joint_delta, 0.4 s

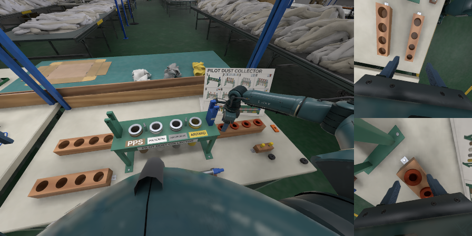R joints 67 56 -87 86 -102 73 -33, 477 -345 95, 0 0 -100, 90 -44 0, 70. L joints 119 95 -103 120 -84 104 -64, 316 430 331, 1 0 -100, -100 0 -1, 70. Torso joints 432. Base. Head -10 48. Camera 107 -13 618, 66 -11 -75, -17 -99 0

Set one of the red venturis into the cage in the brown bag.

R480489495480491476496500
